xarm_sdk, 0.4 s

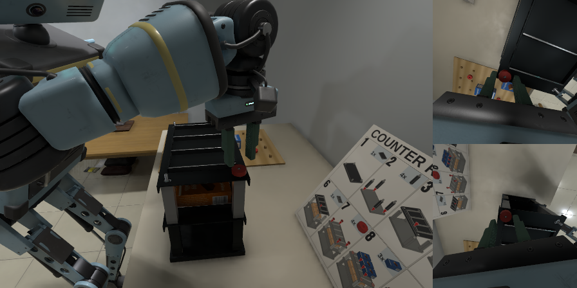R 616 -228 1085, 0 1 -100, -85 -52 -1, 35. L 575 8 1072, 0 1 -100, -96 -27 0, 35. Base. Camera 602 -588 1307, -7 87 -48, 100 7 -2
right.set_servo_cartesian([615.5, -228.2, 1085.2, -179.6, 0.1, -58.5])
right.set_gripper_position(271)
left.set_servo_cartesian([574.9, 7.8, 1071.6, -179.7, 0.2, -74.6])
left.set_gripper_position(271)
base.move(0.0, 0.0, 0.0)

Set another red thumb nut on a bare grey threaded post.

right.set_servo_cartesian([612.1, -202.7, 1099.4, -179.7, 0.1, -42.6])
left.set_servo_cartesian([580.1, 25.5, 1093.6, -179.7, 0.2, -72.4])
